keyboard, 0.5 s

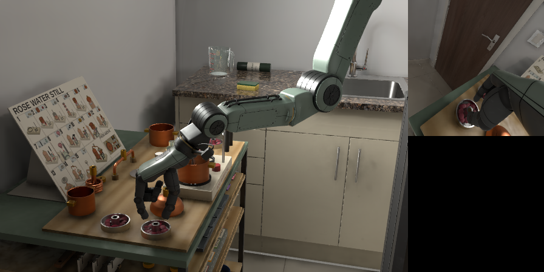R -115 580 1081, -5 99 -10, -99 -5 -9, 16, tips 19 32 149, 20 81 150, 8 53 90, -14 48 80. Base. Camera 1504, 0 33 94, 100 -1 0

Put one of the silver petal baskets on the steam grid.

> f3 x1
